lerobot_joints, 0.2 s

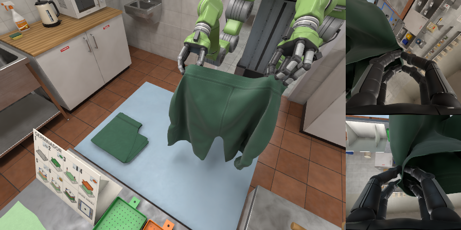R joints 4 23 55 79 144 127 41, 680 -197 1376, 81 10 -57, -12 99 0, 0, tips 18 -9 148, 18 6 148, -18 5 148, -18 -9 148. L joints -17 37 53 73 118 130 -8, 680 85 1465, 87 0 -50, 42 55 72, 0, tips 17 1 142, 18 -9 147, -18 -8 147, -18 3 142. Torso joints 826. Base. Camera 1151 22 1764, -55 -32 -77, -51 86 1
{"right_j1.pos": 3.5, "right_j2.pos": 22.7, "right_j3.pos": 55.2, "right_j4.pos": 78.5, "right_j5.pos": 143.7, "right_j6.pos": 127.0, "right_j7.pos": 40.5, "right_grip.pos": 0, "right_thumb_x.pos": 18.1, "right_thumb_y.pos": -8.6, "right_thumb_z.pos": 147.8, "right_index_x.pos": 18.4, "right_index_y.pos": 6.4, "right_index_z.pos": 148.1, "right_middle_x.pos": -18.4, "right_middle_y.pos": 5.2, "right_middle_z.pos": 147.8, "right_ring_x.pos": -18.4, "right_ring_y.pos": -9.0, "right_ring_z.pos": 147.6, "left_j1.pos": -16.7, "left_j2.pos": 36.6, "left_j3.pos": 52.9, "left_j4.pos": 73.1, "left_j5.pos": 118.2, "left_j6.pos": 129.6, "left_j7.pos": -8.2, "left_grip.pos": 0, "left_thumb_x.pos": 16.7, "left_thumb_y.pos": 0.9, "left_thumb_z.pos": 142.1, "left_index_x.pos": 18.4, "left_index_y.pos": -8.9, "left_index_z.pos": 147.2, "left_middle_x.pos": -18.4, "left_middle_y.pos": -7.9, "left_middle_z.pos": 146.9, "left_ring_x.pos": -18.4, "left_ring_y.pos": 3.4, "left_ring_z.pos": 142.5, "t1.pos": 826.4, "forward.pos": 0.0, "left.pos": 0.0, "turn_left.pos": 0.0}

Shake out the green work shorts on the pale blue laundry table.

{"right_j1.pos": 3.6, "right_j2.pos": 24.8, "right_j3.pos": 56.1, "right_j4.pos": 76.4, "right_j5.pos": 141.2, "right_j6.pos": 128.5, "right_j7.pos": 40.5, "right_grip.pos": 0, "right_thumb_x.pos": 18.4, "right_thumb_y.pos": 24.9, "right_thumb_z.pos": 126.0, "right_index_x.pos": 18.4, "right_index_y.pos": -38.2, "right_index_z.pos": 113.6, "right_middle_x.pos": -18.4, "right_middle_y.pos": -38.5, "right_middle_z.pos": 113.5, "right_ring_x.pos": -18.4, "right_ring_y.pos": 34.6, "right_ring_z.pos": 115.2, "left_j1.pos": -16.5, "left_j2.pos": 35.1, "left_j3.pos": 54.0, "left_j4.pos": 72.5, "left_j5.pos": 119.3, "left_j6.pos": 128.8, "left_j7.pos": -15.7, "left_grip.pos": 0, "left_thumb_x.pos": 18.9, "left_thumb_y.pos": -18.2, "left_thumb_z.pos": 130.0, "left_index_x.pos": 18.4, "left_index_y.pos": 31.5, "left_index_z.pos": 117.8, "left_middle_x.pos": -18.4, "left_middle_y.pos": 31.4, "left_middle_z.pos": 117.6, "left_ring_x.pos": -18.4, "left_ring_y.pos": -28.0, "left_ring_z.pos": 121.4, "t1.pos": 826.4, "forward.pos": 0.1, "left.pos": 0.0, "turn_left.pos": 0.0}
